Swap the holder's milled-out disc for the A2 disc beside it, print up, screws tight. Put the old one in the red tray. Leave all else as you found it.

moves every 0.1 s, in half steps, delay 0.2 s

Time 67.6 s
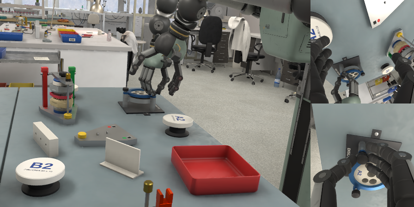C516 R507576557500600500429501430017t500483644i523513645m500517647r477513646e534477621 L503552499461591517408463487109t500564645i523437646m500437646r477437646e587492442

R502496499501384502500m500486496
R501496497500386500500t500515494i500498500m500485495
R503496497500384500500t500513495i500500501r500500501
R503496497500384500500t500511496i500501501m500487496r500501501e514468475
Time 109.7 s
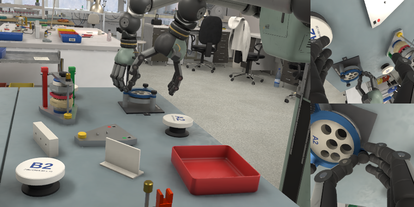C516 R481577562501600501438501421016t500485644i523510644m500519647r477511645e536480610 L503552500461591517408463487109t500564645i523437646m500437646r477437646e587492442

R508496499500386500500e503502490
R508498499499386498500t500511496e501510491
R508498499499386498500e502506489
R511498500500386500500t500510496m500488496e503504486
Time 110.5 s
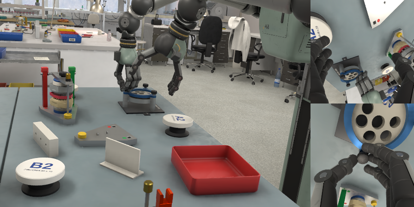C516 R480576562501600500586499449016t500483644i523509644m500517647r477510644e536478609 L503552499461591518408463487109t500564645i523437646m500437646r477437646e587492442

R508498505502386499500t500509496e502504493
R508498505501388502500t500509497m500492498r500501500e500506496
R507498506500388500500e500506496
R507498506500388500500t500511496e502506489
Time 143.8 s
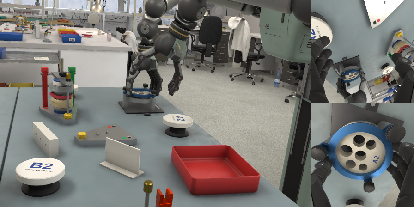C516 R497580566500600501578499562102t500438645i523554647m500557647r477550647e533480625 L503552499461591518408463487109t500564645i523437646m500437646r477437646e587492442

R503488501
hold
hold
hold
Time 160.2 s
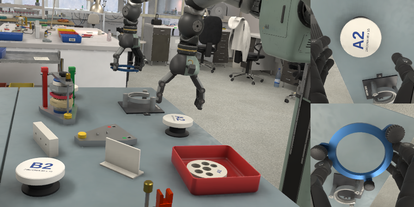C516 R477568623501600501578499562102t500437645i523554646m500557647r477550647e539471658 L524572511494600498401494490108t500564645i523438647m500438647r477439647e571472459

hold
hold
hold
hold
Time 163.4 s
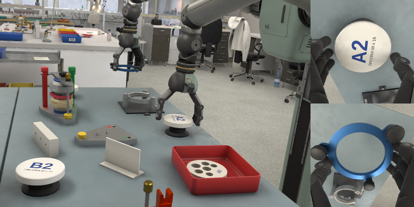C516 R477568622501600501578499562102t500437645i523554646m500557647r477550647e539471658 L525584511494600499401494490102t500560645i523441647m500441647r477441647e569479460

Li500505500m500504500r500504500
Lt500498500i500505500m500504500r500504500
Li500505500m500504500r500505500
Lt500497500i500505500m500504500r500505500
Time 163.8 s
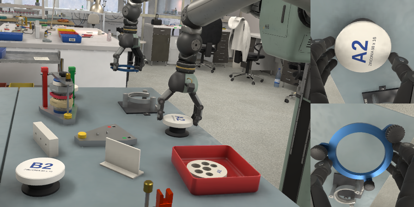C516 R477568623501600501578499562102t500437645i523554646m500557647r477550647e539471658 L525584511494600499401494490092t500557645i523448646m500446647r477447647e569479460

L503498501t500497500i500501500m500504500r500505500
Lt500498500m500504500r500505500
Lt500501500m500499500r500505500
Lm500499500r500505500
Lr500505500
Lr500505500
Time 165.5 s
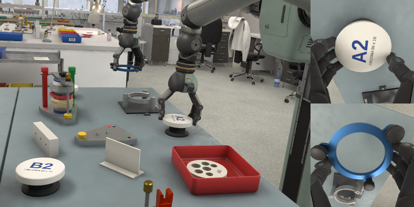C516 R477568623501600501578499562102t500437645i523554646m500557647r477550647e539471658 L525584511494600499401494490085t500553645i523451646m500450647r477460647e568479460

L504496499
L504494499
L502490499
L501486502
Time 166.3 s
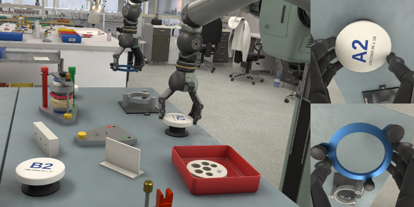C516 R477568622501600501578499562102t500437645i523554647m500557647r477550647e539471658 L525582510494600499401494490085t500552645i523451647m500450647r477460647e569478459

L500486500
hold
L503490501
L504492500
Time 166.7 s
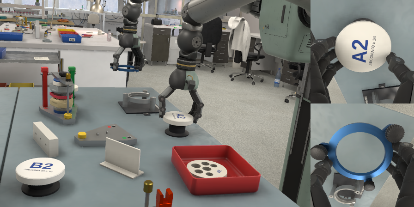C516 R477568622501600501578499562102t500437645i523554647m500557647r477550647e539471658 L525581510494600499401494490085t500552645i523451647m500450647r477460647e569478459

L503480501
L500464504
L493442516
L486428531501500502500e490462525
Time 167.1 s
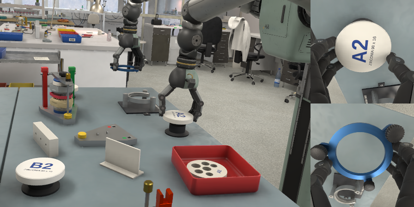C516 R477568622501600501578499562102t500437645i523554647m500557647r477550647e539471658 L525579511494600499401494490085t500552645i523451647m500450647r477460647e570476459

L472438560501500508500e476466544
L461462586501500514500e462482558
L457484598504500526500e462498556
L455492599507500534500e466504552
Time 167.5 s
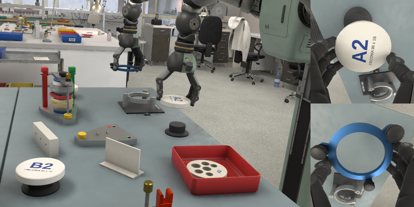C516 R477568622501600501578499562102t500437645i523554647m500557647r477550647e539471658 L520568520490600500401490490085t500552645i523451647m500450647r477460647e566470466

L456496597507500523500e461510565
L455492595504500505500e455510584
L450492599498500484500e450508618
L450496599493500471500e453498656
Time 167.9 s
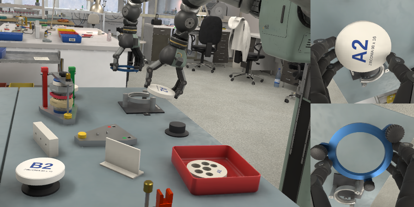C516 R477568622501600501578499562102t500437645i523554647m500557647r477550647e539471658 L508567541474596504404474489085t500552645i523450647m500450647r477460647e557472481

L449496601494500472500e467494669
L455498593495500483500e482512657
L470518565e491530609
L485540534e494540562
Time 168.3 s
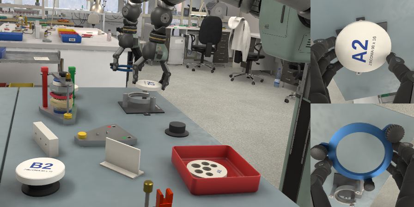C516 R476569623501600501578499562102t500437645i523554647m500557647r477550647e539471658 L495568565494600500401494490085t500552645i523451647m500450647r477460647e549473514

L496540506
L499524496
L502506495
hold
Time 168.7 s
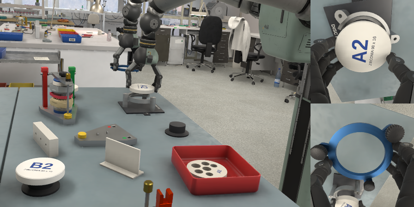C516 R477568623501600501578499562102t500437645i523554647m500557647r477550647e539471658 L493576570494600500401494490085t500552645i523451647m500450647r477460647e548479522

hold
hold
hold
hold
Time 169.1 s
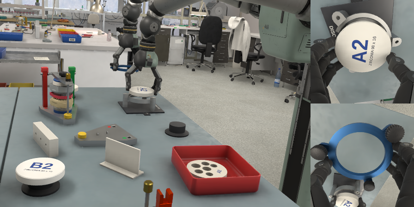C516 R477568623501600501578499562102t500437645i523554647m500557647r477550647e539471658 L493577570494600500401494490085t500552645i523451647m500450647r477460647e548479521

L504494494
L504494494
hold
hold
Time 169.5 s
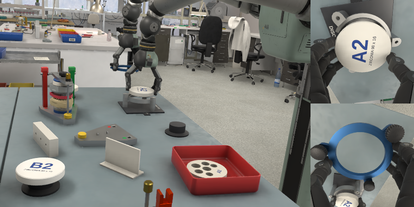C516 R477568623501600501578499562102t500437645i523554647m500557647r477550647e539471658 L493577569494600500401494489085t500552645i523451647m500450647r477460647e548479521

L504498499498500501500
L504504499
L504506499
L504506499
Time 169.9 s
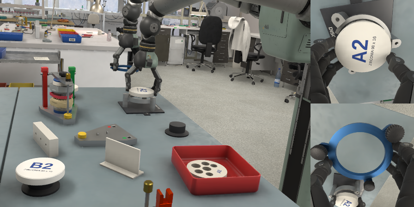C516 R477568623501600501578499562102t500437645i523554647m500557647r477550647e539471658 L493578569494600499401493490085t500552645i523451647m500450647r477460647e548480522

L504506499498500501500
L504504499
hold
L506498498
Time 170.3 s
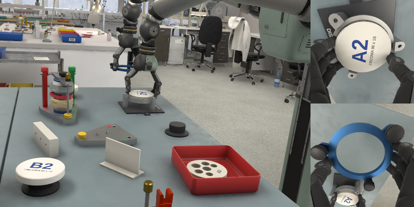C516 R477568623501600501578499562102t500437645i523554647m500557647r477550647e539471658 L493580569493600498401493490085t500552645i523450647m500450647r477460647e548481523

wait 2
L504500499t500471497i500516499m500515500r500515498
Lt500490500i500506500m500505500r500505500
L504498499t500501500i500499500m500499500r500499500
L503496497
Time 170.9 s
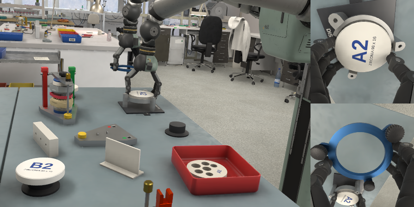C516 R477568623501600501578499562102t500437645i523554647m500557647r477550647e539471658 L493581570493600498401493490085t500553645i523450647m500450647r477460647e548482523

L503496497502500499500i500499500m500499500r500499500
L503494497t500501500m500499500
L504482499t500503500i500497500m500497500r500497500
L504466499t500506500i500493500m500494500r500491500
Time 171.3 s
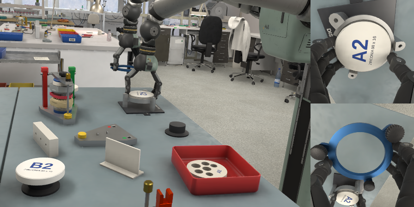C516 R477568623501600501578499562102t500437645i523554647m500557647r477550647e539471658 L493580569493600499401493489089t500555645i523448647m500448647r477457647e548481522

Rt500534500i500480500 L504442494t500508500i500490500m500491500r500485500
R505496496 L507422484t500509500i500489500m500489500r500483500
R507496484 L509420458501500502500t500507500i500492500m500491500r500486500
R513496467 L511428429502500506500i500496500m500495500
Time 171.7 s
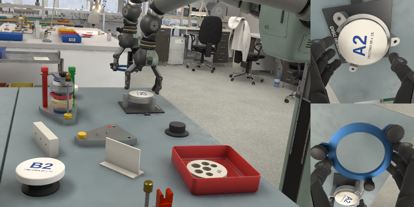C516 R477568623501600501578499562102t500437645i523554647m500557647r477550647e539471658 L493571569493600499401493490102t500560645i523441647m500441647r477447647e549474520

R521494443500502500500 L512454405505500509500t500502500i500499500m500499500
R528492423 L514474392506500510500i500501500m500502500r500499499
R532492412500502500500 L516484386508500514500
R533494408500504500500 L515484389510500515500
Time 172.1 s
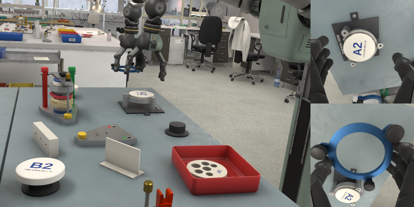C516 R480568614501600501579499562102t500437645i523554647m500557647r477550647e538470654 L496559553488599501401488489113t500565645i523435647m500434647r477436647e553466496

R535494407500504500500 L515486391511500517500
R535494407500504500500 L515486389509500518500
R533494408500504500500 L515486389508500516500e572506393
R532494406500504500500 L513484390508500516500
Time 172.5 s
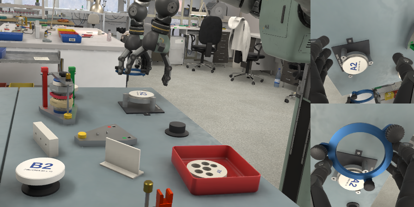C516 R487567594501600501580499560102t500437645i523554647m500557647r477550647e536471644 L498556529476597508403477488112t500566645i523436647m500436647r477436646e566467468

R531498409498504501500 L513486401508502516500
R532506412498504501500e497508432 L513488411508502514500
R525530437500504500500 L509492436505500509500
R516548459 L506494461504500505500
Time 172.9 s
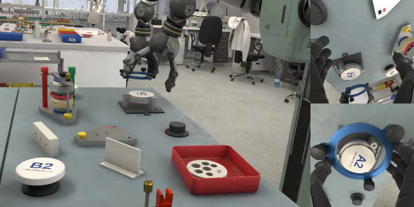C516 R494567574501600501582499557102t500437645i523554647m500557647r477550647e535472631 L501553506464592515407466487112t500566645i523436647m500436647r477436646e584470448

R507548484498502501500 L502496484501500504500
R502532499498502501500
R502514506
hold
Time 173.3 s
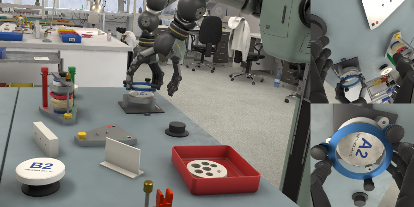C516 R497576565500600501583499555102t500437645i523554647m500557647r477550647e534477625 L502552498460590517408462486112t500566645i523436647m500436647r477436646e589472444

hold
hold
hold
hold
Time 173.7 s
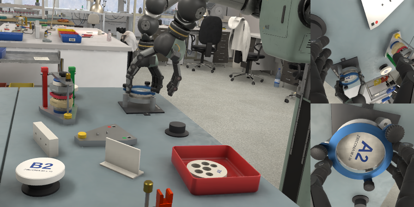C516 R497577565500600501583499555102t500437645i523554647m500557647r477550647e534478625 L502552498460590517408462486112t500566645i523436647m500436647r477436646e589472444

R500498504 L502498506
R501498508 L501496508
R501498508 L501496508
hold
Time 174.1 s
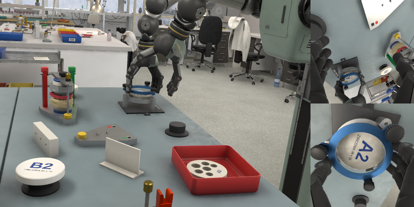C516 R497577566500600501583499555102t500437645i523554647m500557647r477550647e534478626 L502552498460590517408462486112t500566645i523436647m500436647r477436646e589472444

hold
hold
R503502501500502500500
R504506500
R505508502
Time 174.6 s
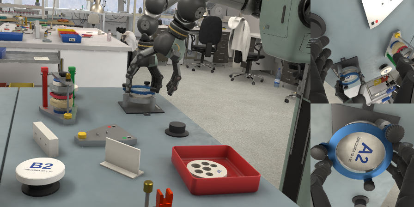C516 R497578566500600501583499555102t500437645i523554647m500557647r477550647e534478626 L502552499460590517408462486112t500566645i523436647m500436647r477436646e589472444

R503508503
R501506504
R503506501
R503504501
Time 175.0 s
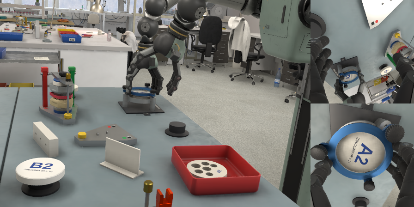C516 R497580566501600501584499554102t500437645i523554647m500557647r477550647e533479626 L502552499460590517408462486112t500566645i523436647m500436647r477436646e589472444

R503504501
hold
hold
Rt500526501i500485500m500486501r500487499
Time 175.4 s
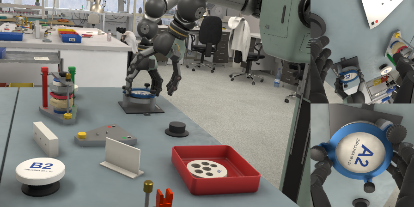C516 R497581566501600501584499554102t500437645i523554647m500557647r477550647e533480625 L502552499460590517408462486112t500566645i523436647m500436647r477436646e589472444

Rt500509501i500495500m500495500r500495500
R503500503500500500500t500499500i500501500m500501500r500501500
hold
Ri500501500m500501500r500501500
Rt500500501i500501500m500501500r500501500
Rt500498500i500503500m500503500r500503500
Rt500496500i500507500m500507500r500509500
Rt500494500i500510500m500509500r500514500
Rt500496500i500509500m500508500r500513500
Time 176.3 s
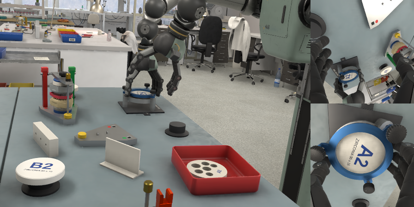C516 R497581566501600501584499554113t500432645i523560647m500563647r477557647e533480625 L502552499460590517408462486112t500566645i523436647m500436647r477436646e589472444

Rt500499501m500504500
Rt500501500m500499500
Rm500499500
Rt500501500
hold
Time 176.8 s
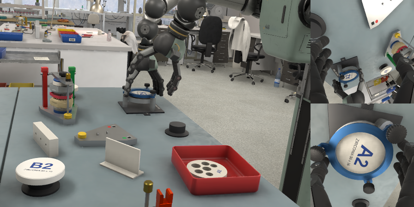C516 R497581566501600501584499554119t500431645i523568647m500567647r477568646e533480625 L502552499460590517408462486112t500566645i523436647m500436647r477436646e589472444

hold
R501496502
hold
R503496503
R503496503
hold
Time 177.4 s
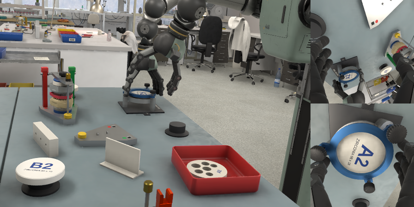C516 R497581566501600501584499555119t500431645i523568647m500568647r477568646e533480625 L502552499460590517408462486112t500566645i523436647m500436647r477436646e589472444

hold
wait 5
R504480500
R504460500
R503452503
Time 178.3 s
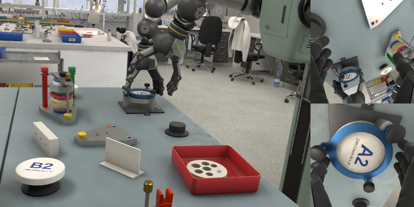C516 R497580566501600501584499554119t500431645i523568647m500568647r477568646e533479625 L502552499460590517408462486112t500566645i523436647m500436647r477436646e589472444

R502456506500504500500
R499472520499516498500
R497486536500530500500
R495496543500538500500e501488525
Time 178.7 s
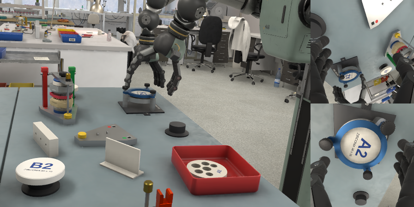C516 R497571566501600501585499552119t500431645i523568647m500568647r477568646e534474628 L502552499460590517408462486112t500566645i523436647m500436647r477436646e589472444

R497498542500536500500e502486523
R499500526500522500500e501498513
R502508510e498510501
R503516501e497512493
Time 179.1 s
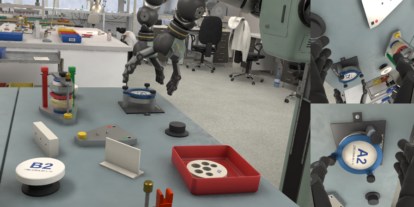C516 R496570575501600501596499529119t500431645i523568647m500568647r477568646e534473634 L502552499460590517408462486112t500566645i523436647m500436647r477436646e589472444

R502522499
R503522501
R503518501
R503508497
